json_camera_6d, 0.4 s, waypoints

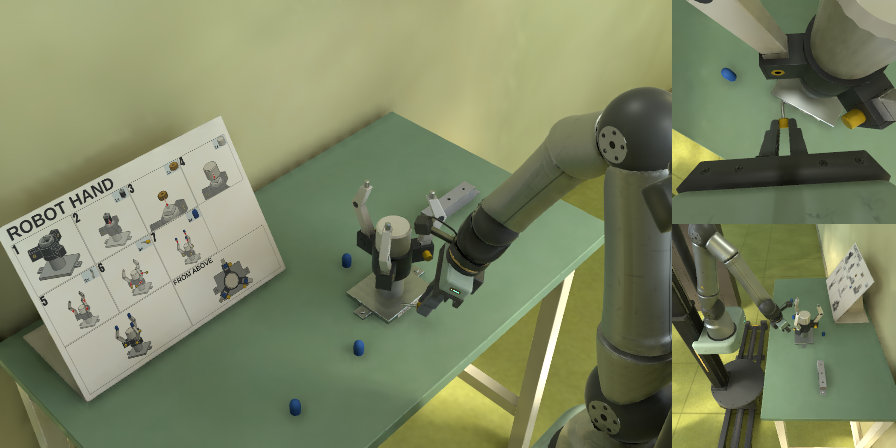R 150 134 1419, -42 63 66, 20 -64 74, 12. Base. Camera 1073, 0 -76 -65
{"arm": {"position": [0.150, 0.134, 1.419], "rotation": [-0.886, -0.440, -0.142, 0.199, -0.641, 0.741], "gripper": 0.012}, "base": [0.000, 0.000, 0.000]}

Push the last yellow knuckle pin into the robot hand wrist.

{"arm": {"position": [0.159, 0.095, 1.380], "rotation": [-0.890, -0.448, -0.087, 0.246, -0.632, 0.735], "gripper": 0.000}, "base": [0.000, 0.000, 0.000]}
